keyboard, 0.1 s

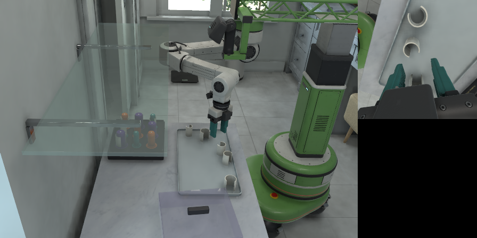R 190 816 1226, 0 100 0, -79 0 -62, 49. Base. Camera 929, 1 53 85, 100 -3 0

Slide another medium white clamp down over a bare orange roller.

> d4 f9 s2
